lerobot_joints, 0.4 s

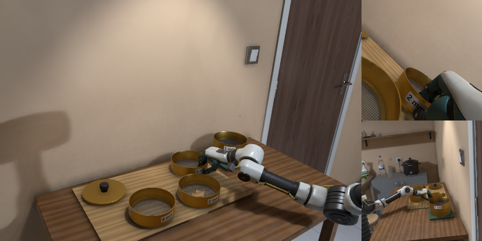R joints 19 34 88 11 -38 25, 607 -486 46, 48 -14 -87, 83 -25 49, 4, tips 15 34 124, 21 53 126, 4 53 124, -13 52 122, -28 69 109. Torso joints 277. Base. Camera 356 546 654, 30 -88 -36, -94 -34 6
{"j1.pos": 18.6, "j2.pos": 34.0, "j3.pos": 88.3, "j4.pos": 10.6, "j5.pos": -38.3, "j6.pos": 24.9, "grip.pos": 4, "thumb_x.pos": 15.3, "thumb_y.pos": 34.2, "thumb_z.pos": 124.3, "index_x.pos": 21.5, "index_y.pos": 53.4, "index_z.pos": 125.8, "middle_x.pos": 4.1, "middle_y.pos": 52.6, "middle_z.pos": 124.3, "ring_x.pos": -12.5, "ring_y.pos": 51.9, "ring_z.pos": 122.2, "little_x.pos": -27.7, "little_y.pos": 69.1, "little_z.pos": 109.0, "t1.pos": 277.4, "forward.pos": 0.0, "left.pos": 0.0, "turn_left.pos": 0.0}

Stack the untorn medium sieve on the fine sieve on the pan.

{"j1.pos": 20.8, "j2.pos": 38.1, "j3.pos": 94.7, "j4.pos": 13.8, "j5.pos": -46.1, "j6.pos": 25.9, "grip.pos": 0, "thumb_x.pos": 16.3, "thumb_y.pos": 49.3, "thumb_z.pos": 119.3, "index_x.pos": 20.5, "index_y.pos": 45.4, "index_z.pos": 122.8, "middle_x.pos": 4.1, "middle_y.pos": 51.6, "middle_z.pos": 123.3, "ring_x.pos": -12.8, "ring_y.pos": 48.9, "ring_z.pos": 120.8, "little_x.pos": -27.3, "little_y.pos": 69.1, "little_z.pos": 109.0, "t1.pos": 277.6, "forward.pos": 0.0, "left.pos": 0.0, "turn_left.pos": 0.0}
